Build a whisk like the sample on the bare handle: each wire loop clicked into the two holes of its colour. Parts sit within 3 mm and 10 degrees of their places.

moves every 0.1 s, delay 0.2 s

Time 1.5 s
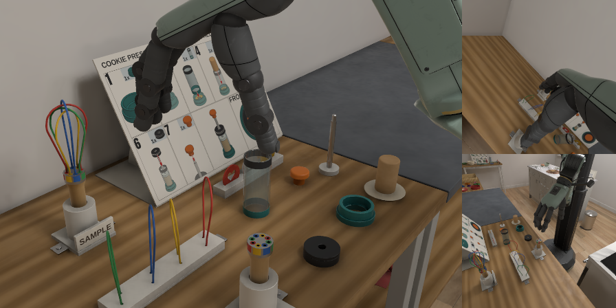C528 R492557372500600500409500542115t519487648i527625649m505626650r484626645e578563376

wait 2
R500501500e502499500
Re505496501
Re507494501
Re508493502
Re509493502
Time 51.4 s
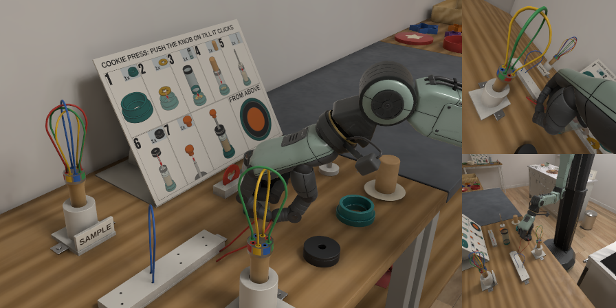C528 R513616420487599507403486522000t522548629i525564631m508552585r487549576e633575397

R477489506502500511500
R476491506502500510500
R475494506502500507500
R477495505501500505500
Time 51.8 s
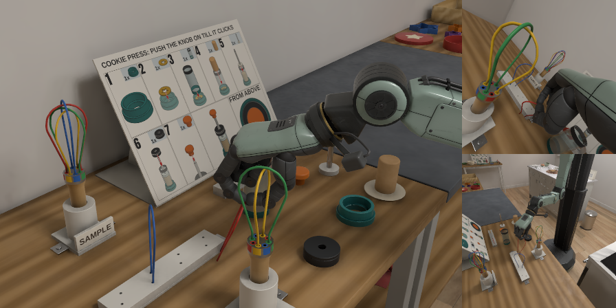C528 R502611423472595510407470520000t522548628i525564631m508552585r487549576e630575397

R484494503
R492493502
R497494501
hold
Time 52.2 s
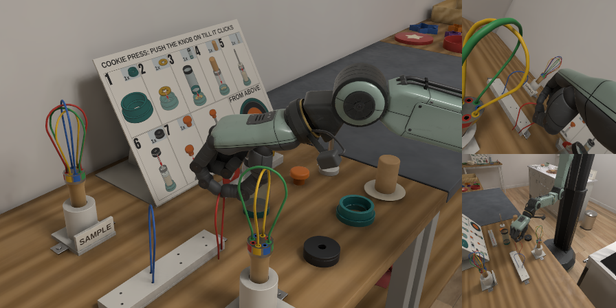C528 R494609425468594511408466520000t522548628i525564631m508552585r487549576e626573398

hold
hold
R500486499500503501500i501497498m500500499r500501499
R501470497499507501500t501502499m500500498r500501498
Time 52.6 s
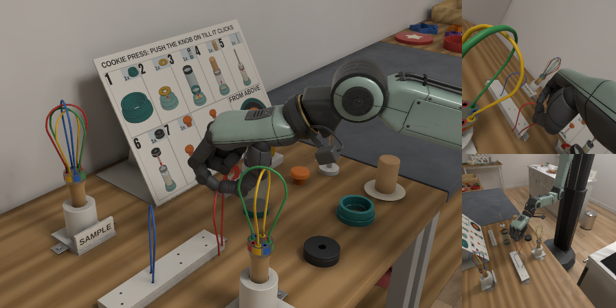C528 R494608425468594511408466520000t522548628i525564631m508552585r487549576e625573399

R504458494498512501500m500500497r500501497
R505453491498517501500m500500497
R505453489498519501500t500502499r500500498
R505455487498519501500m500501498
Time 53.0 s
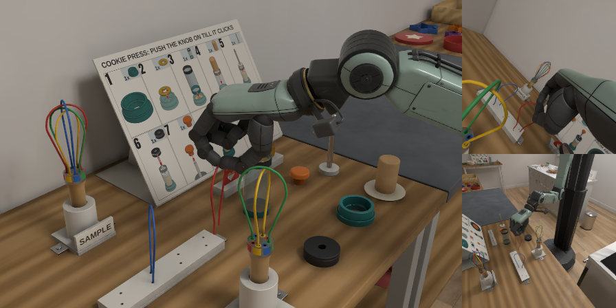C528 R495594423468594513412465533000t522548628i525564631m508552583r486550573e624573397

R506458486498519501500
R507460485498519501500
R508460483498518501500
R509460481498518501500
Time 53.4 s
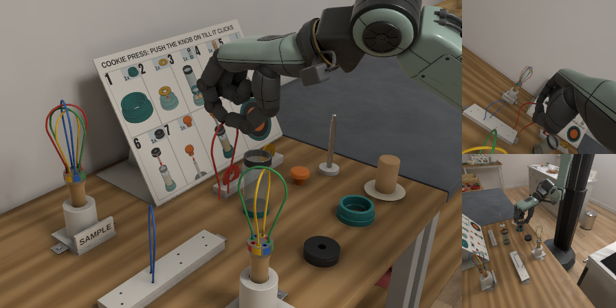C528 R498574418470593519427464558000t522548628i525564631m508553580r487550572e618571393

R511460478498519501500
R512461475498519500500
R514464471498517500500
R516470468498514500500
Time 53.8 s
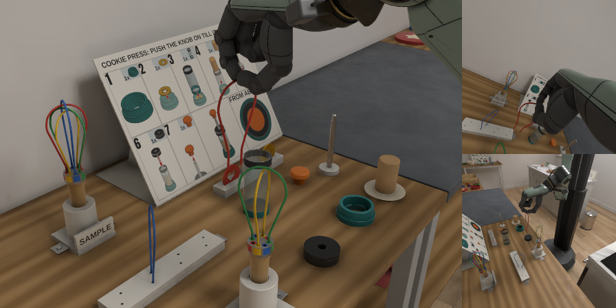C528 R503554408474593524450465579000t522548628i525564631m508553580r487550572e604565384

R514482473499508500500
R511493480
R506499490
hold
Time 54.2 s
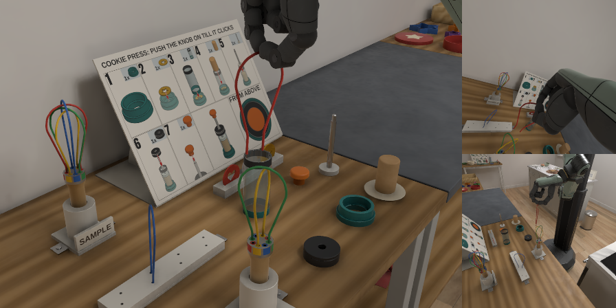C528 R509546397476593526461466586000t522548628i525564631m508553580r487550572e599561377

R499500500500500499500
hold
R500500500499500499500
R500500501497499499500
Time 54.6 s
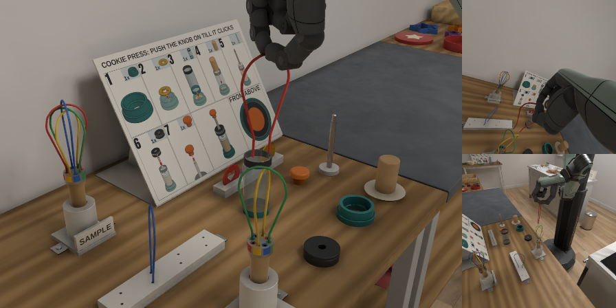C528 R510546395476594526461466586000t522548628i525564631m508553580r487550572e600561375

R500500502494499499500
R500504502495499499500
R500509502498499499500
R500516500
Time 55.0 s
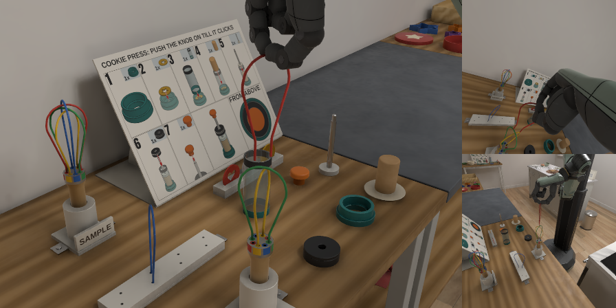C528 R510546395478595521460472587000t522548628i525564631m508553580r487550572e598560376

R500521499
R501529499
R501536500
R500537501
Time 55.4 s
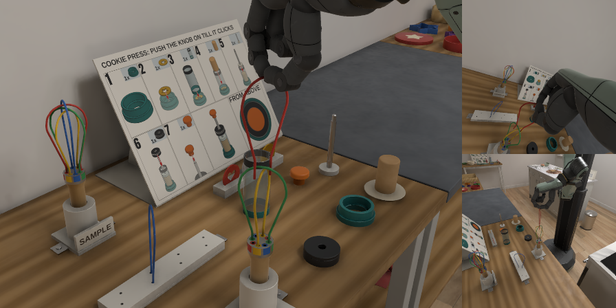C528 R510554395478596520459473587000t522548628i525564631m508553580r487550572e601562378

R500533501
R500526500
R500520500
R500515500
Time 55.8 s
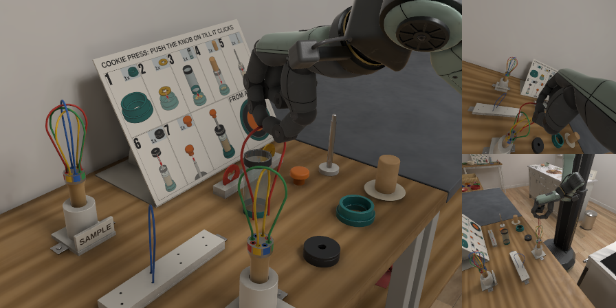C528 R510571396478596520459473587000t522548628i525564631m508553580r487550572e610567380

R501511500
R500505500
R500501500
hold
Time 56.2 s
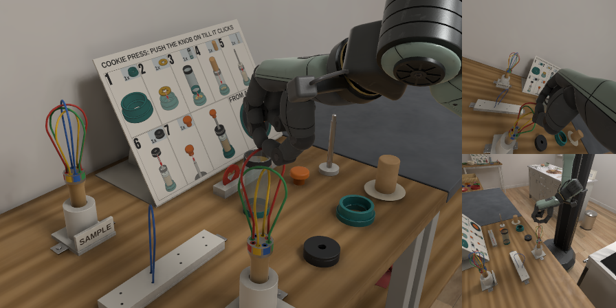C528 R510576396478596520459473587000t522548628i525564631m508553580r487550572e613568381

hold
R500502500
R500505499
R500506499
R500507500
R501507500
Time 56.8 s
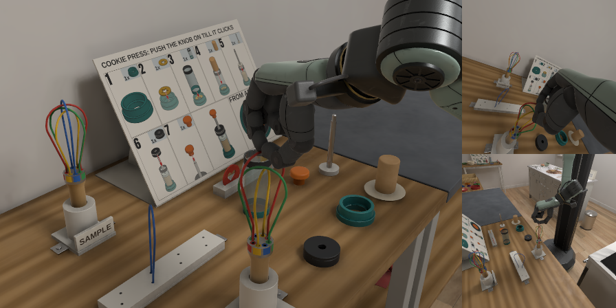C528 R510577395478596520459473587000t522548628i525564631m508553580r487550572e613569381

R501505500
R500502500
hold
hold
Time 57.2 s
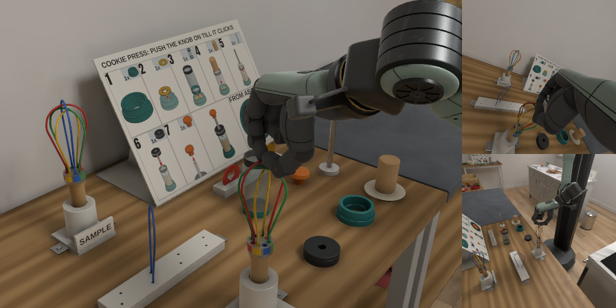C528 R510580395478596520459473587000t522548628i525564631m508553580r487550572e614569381

Rt500501499i500498499
Rt499500500i500499500
Rt500499500i500501500
R500500500t500499500
Rt500498500i500502500
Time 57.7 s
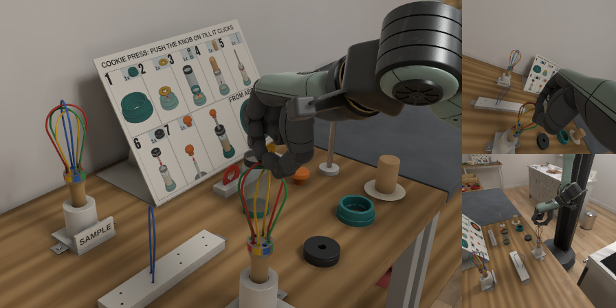C528 R510580395478596520459473587000t522547628i525564631m508553580r487550572e614569381

Rt500495500i499506500m500499504r500499503
Rt500492500i498509500m500499506r500499505
Rt500489501i498511500m500500507r500499506
Rt500489501i498511500m500500503r500500505
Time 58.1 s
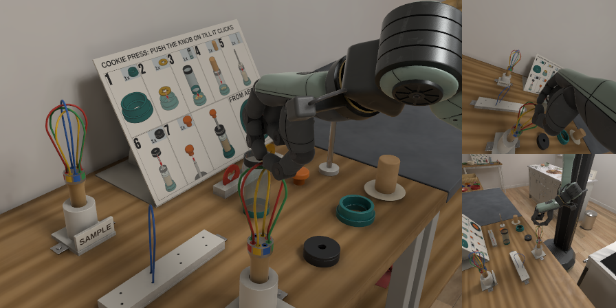C528 R510580395478596520459473587000t522544629i525568631m508553582r487549573e614569381

Rt500488501i499511500m500500503
Rt500489500i499511500
Rt499488502i498511501m500500502
Rt497489508i498511506
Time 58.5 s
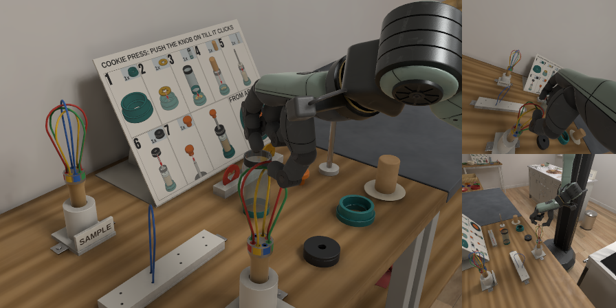C528 R510580395478596520459473587017t522530629i523582631m508552588r487549579e614569381

Rt497489514i498508510
Rt497494509i498505509
Rt498498503i499503506
Rt499500501
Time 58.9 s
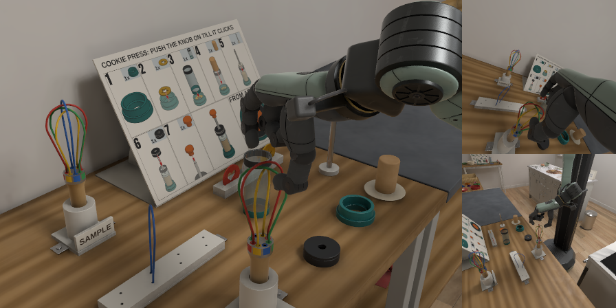C528 R510580395478596520459473587038t519516640i520595639m508553589r487549579e614569381

hold
Rt502499501
hold
hold
Rt501499500i500502501
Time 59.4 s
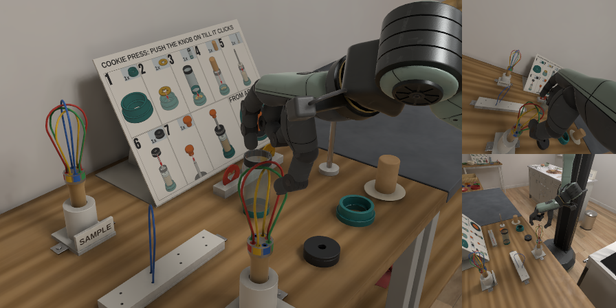C528 R510580395478596520459473587040t519515642i520597643m508553589r487549579e614569381

Rt500493504i499508505
Rt501484506i499518507
Rt499477505i500521505
Rt496480502i501518501
Rt499487500i501510499
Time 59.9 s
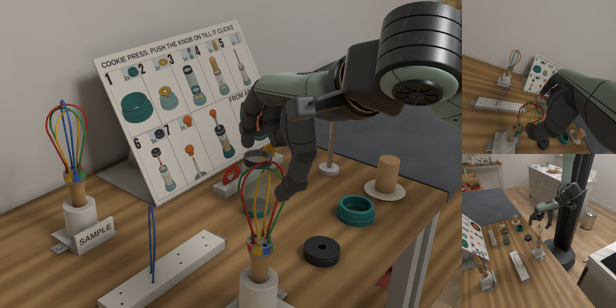C528 R510580395478596520459473587059t520504647i518611649m508553589r487549579e614569381

hold
hold
hold
R497502495499502498500t500505501i500497501
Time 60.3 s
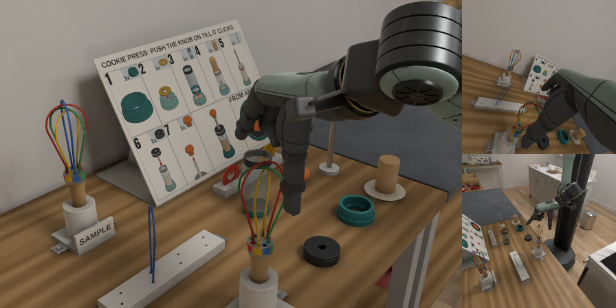C528 R510580395478596520459473587082t519487648i519624649m508553589r487549579e614569381

R493505490498504495500t500508501i500493501
R492508489498505495500t500511501i500490501
R493510491498505495500t500511500i500490500
R496511495t500511500i500490500
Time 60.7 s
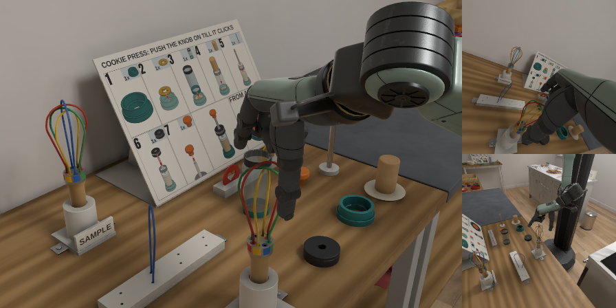C528 R508581392483597519461476589073t519493649i519618650m508553589r487549579e610567380

R499512499t500511500i500490500
R501512500t500502500i500495500
R502515500499500500500t501514500i501488500m499500500r500500499
R500519500t502533496i503469497m500500498r500500497
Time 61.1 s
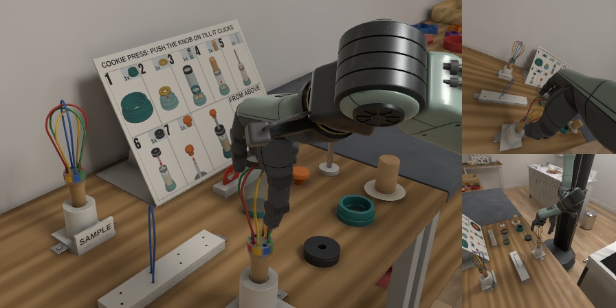C528 R507586391487597518464478591053t519507649i520605650m508553588r487549579e607565378

R499522500t504553488i506451489m500500497r500500496
R500522500t500494500i499507500m500499506r500500501
R500518499t500478502i498521501m500497509r500500503
R500504498t504467503i497529501m500496511
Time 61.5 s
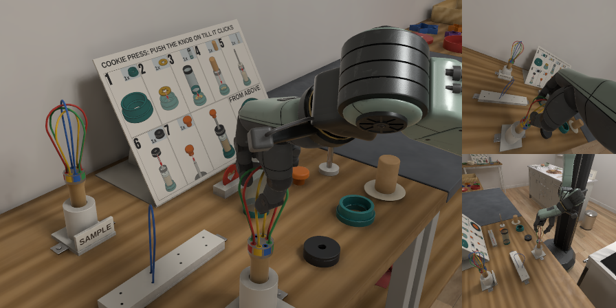C528 R507587391486597519465478591010t517537645i522578648m508555580r487549576e607565378

R500493500t502484501i499512500m500498510
R498492501t500497500i500501500m500500507
Rt499503500i500496500m500502502
R502497501t499504500i500496500m500501499
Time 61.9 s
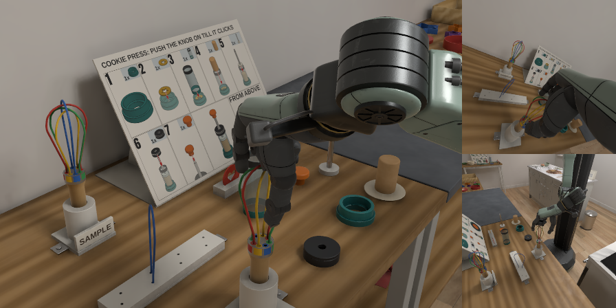C528 R507585390488598518464479591051t520508649i519605650m508551591r487549580e606565378

Rm500501497
hold
hold
R498501500
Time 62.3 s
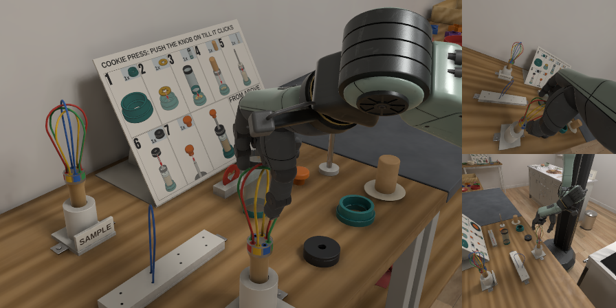C528 R507584390487598517464479591045t519512649i519600650m508553590r487549580e606565378

hold
hold
hold
hold
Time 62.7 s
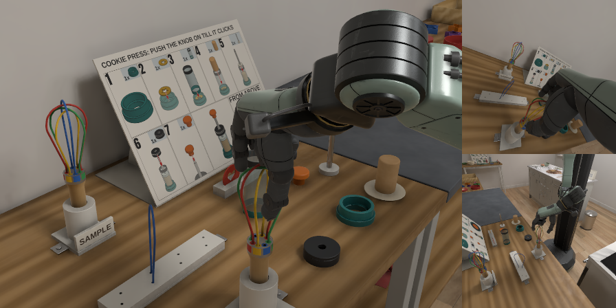C528 R507584390487598517464479591045t519512649i519600650m508553590r487549580e606565378

hold
R499489501500496499500t500503500i500496500
R498477502500491499500t500507500i500493500
R494472504499487498500t500510500i500490500
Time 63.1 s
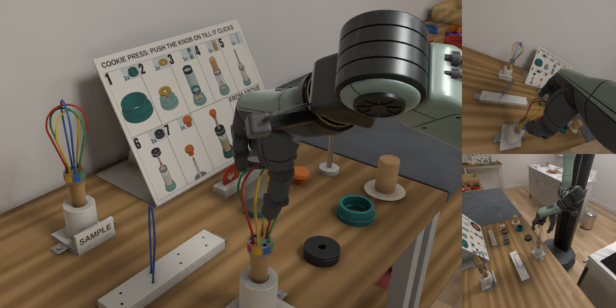C528 R507583390487598517463479591045t519512649i519600650m508553590r487549580e606565378

R489473507499484497500t500511500i500489500
R482480510500482498500t500511500i500489500
R477489512500482498500t500510500i501489500
R475498512499482498500t500509500i501489500
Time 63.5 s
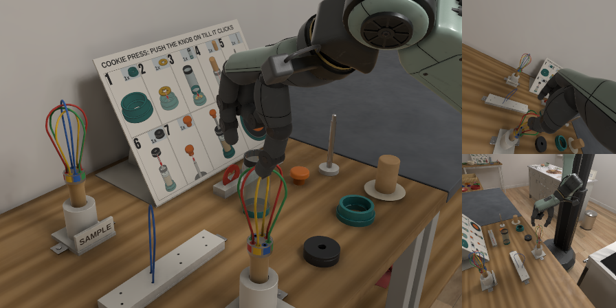C528 R502571393487598513441482578026t519524649i520587650m508553590r487549580e603564381

R476505512499481498500t500509500i500495500
R479511512499482498500t500503500i500496500
R480513511499482498500t500504500
R480515510499482498500t501502499i501496499m500500499
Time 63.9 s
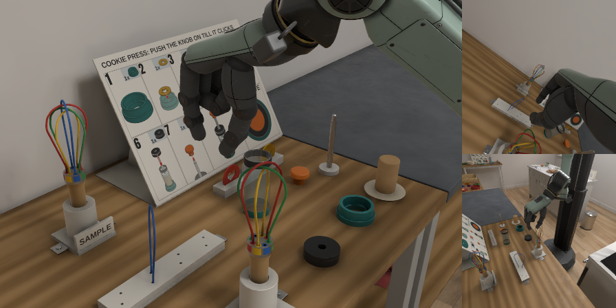C528 R491572398489599509421486559012t519534649i520578650m508553590r487549580e599562387

R481516510499482498500t500501500i500499500m499500500
R482518509499482498500t500501500i500499500
R482519509499482499500t500505499i500496499m500500499r500500498
R483520509498482499500t500501500i500501500m501500500r500499500
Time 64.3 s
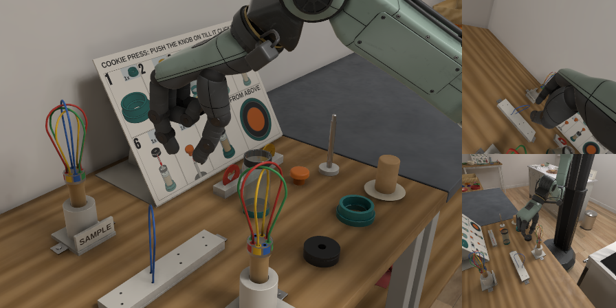C528 R484578402491599506408489538009t519536648i521575650m508552589r487549580e597561391

R484522509498482498500i500501500
R483525509499482498500m500500501r500500501
R484526508499482498500
R486526506499484498500
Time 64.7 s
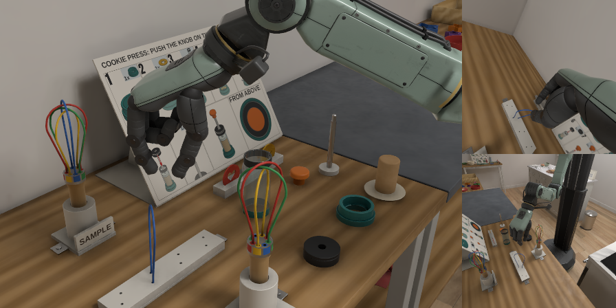C528 R476587406493600502401493511007t519537648i521575650m508552589r487548579e593558398

R488524505499486498500
R492521504499490499500
R495519503499495500500
R498517502500498500500
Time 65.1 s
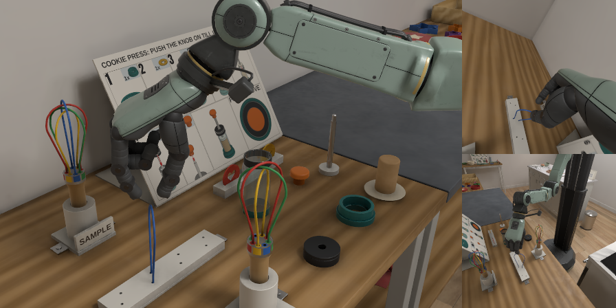C528 R470599409497600500401497486008t519537649i521575650m508553590r487548580e585551404

R499513501
R500508500
hold
R500500500
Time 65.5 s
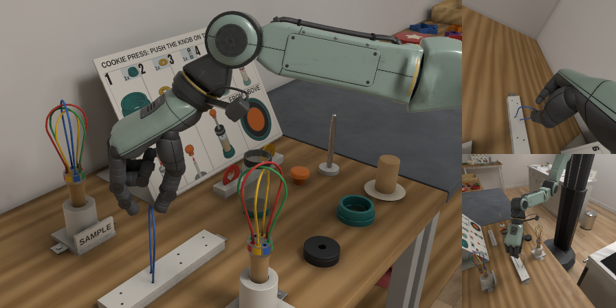C528 R469605409497600499401497484008t519537649i521575650m508553590r487548580e585551404

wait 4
R501499500
hold
hold
hold
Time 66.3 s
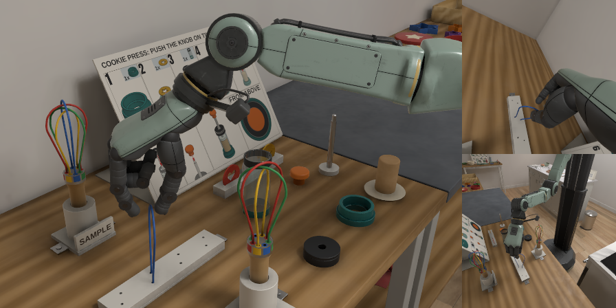C528 R469604409497600500401497484008t519537649i521575650m508553590r487548580e585551404

Rt500504500i500498500
Rt500505500i500497500
Rt500505500
Rt500504500i500496500
Rt500504500
Rt500504500i500496500
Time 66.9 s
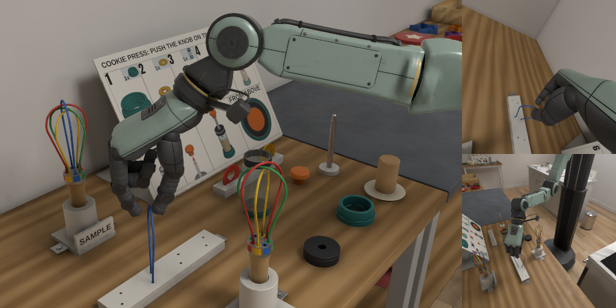C528 R469605409497600499401497484002t520541649i521573650m508553590r487548580e585551404

Rt500504500i501496500
Rt500504500
Rt500504500i501496500
Rt500504500i500496500
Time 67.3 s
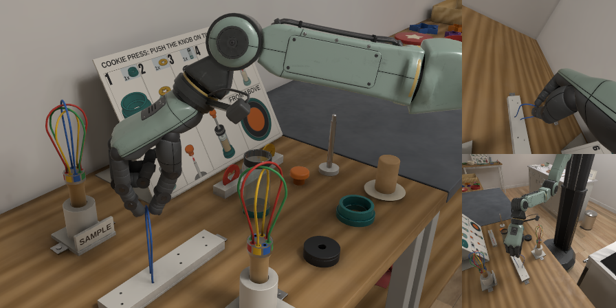C528 R469604409497600499401497484000t520546649i522568650m508553590r487548580e585551404

Rt500501499i500499499
Rt500505498i500496498m500500498r500500498
Rt501509497i501492497m500499496r500500496
Rt501510497i501491497
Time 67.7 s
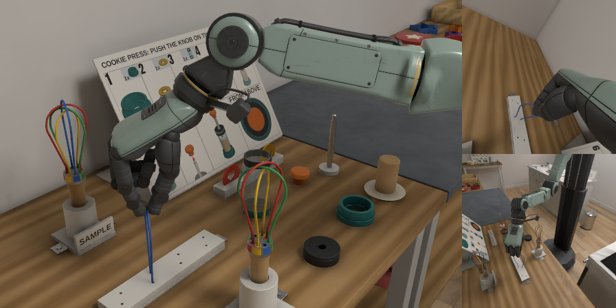C528 R469604409497600499401497484000t520547649i522567650m508553590r487548580e585551404

Rm500500496r500500496
Rm500500496r500500497
R500499500m500500496r500500497
R500498500m500500496r500501497
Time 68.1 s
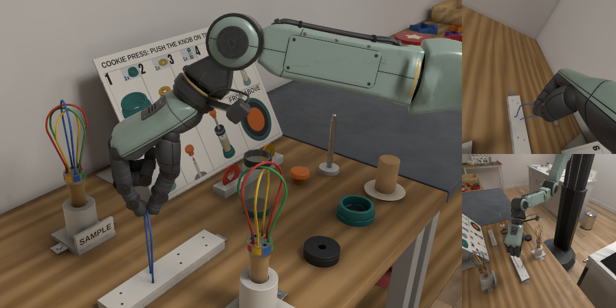C528 R469605409497600499401497484000t519549648i522566650m508552585r487549575e585551404

R500496500
R500493500m500500496r500501497
R501492500
R501491500m500500497r500501497
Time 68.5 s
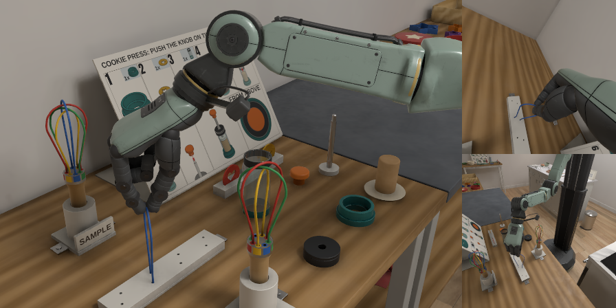C528 R469603409497600500401497484000t519549648i522566650m508552580r487550571e585551404

R501484500
R501474500500499500500m500501498r500501498
R504464499500498501500
R509454497500497502500
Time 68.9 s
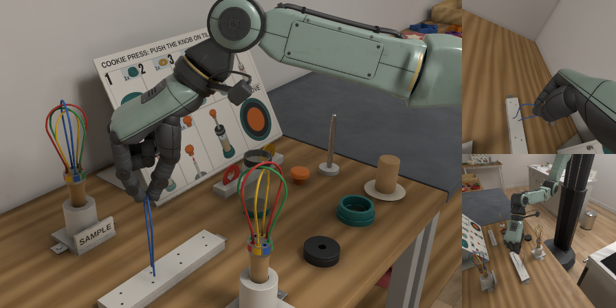C528 R470597409497600500401497484000t519549648i522566650m508552577r486550568e585551404

R515450495500496502500
R519449494500496501500
R522451493500495501500
R524453492500495502500
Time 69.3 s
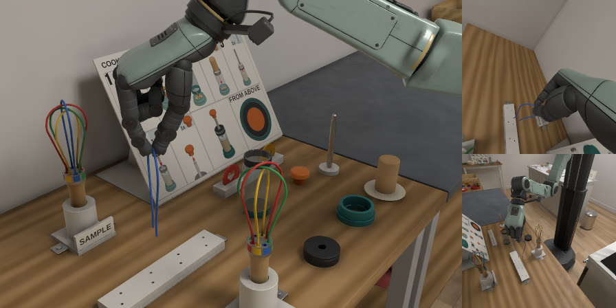C528 R474577408493600500402493479000t519549648i522566650m508553576r486551568e586552405

R528456490501495501500
R532457489501495501500
R536460488500495501500
R540465487500495501500
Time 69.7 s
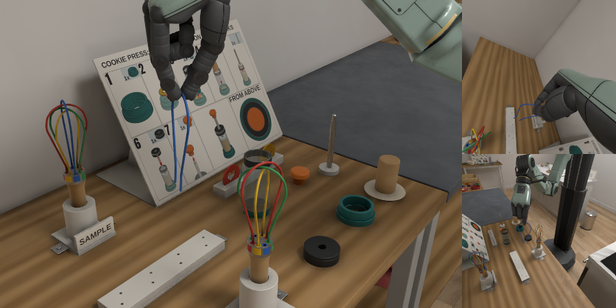C528 R486556404489599501404490472000t519549648i522566650m508553576r486551568e587553405

R542473486500496501500
R543482485500497500500
R538490487500497499500
R528497490
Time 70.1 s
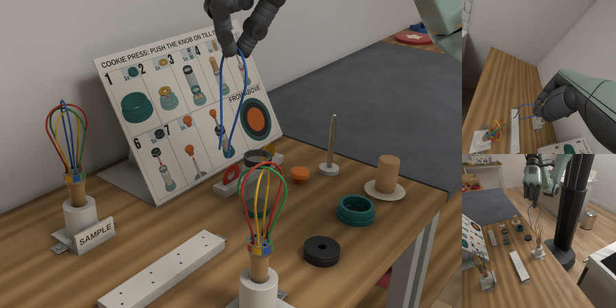C528 R503542398485599501407486466000t519549648i522566650m508553576r486551568e590555404

R516500494
R506501498
hold
hold
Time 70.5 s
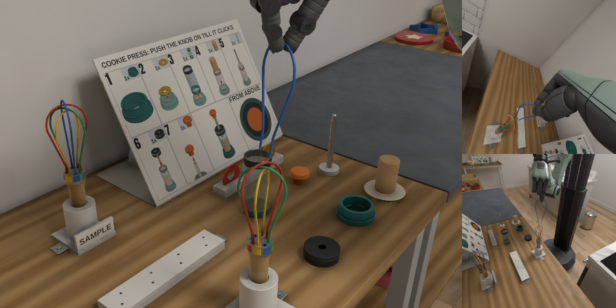C528 R514540395486599500407487465000t519549648i522566650m508553576r486551568e595559402

hold
R496501500499499498500
R493503501499499497500
R493508502500499497500
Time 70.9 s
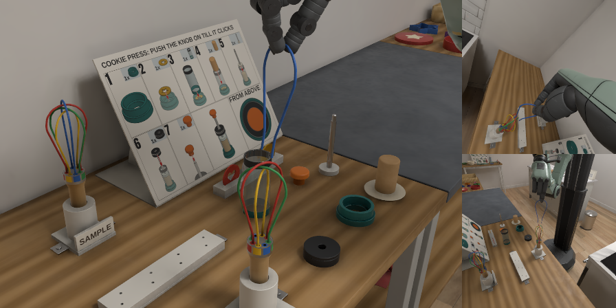C528 R513540395488599500407488464000t519549648i522566650m508553576r486551568e594558403

R496514501500500498500
R497520500
R497526500500500499500
R497533500500500498500
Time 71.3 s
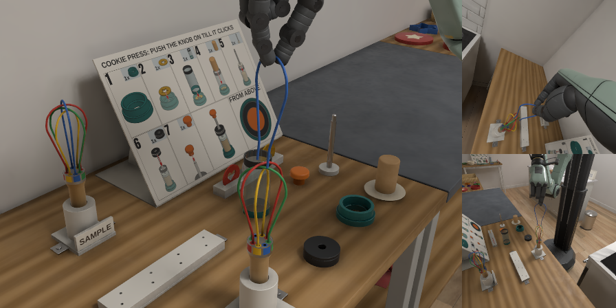C528 R511545395491600499407491464000t519549648i522566650m508553576r486551568e594558403

R497537500500500498500
R497535500500500498500
R497529500
R499523500500500499500
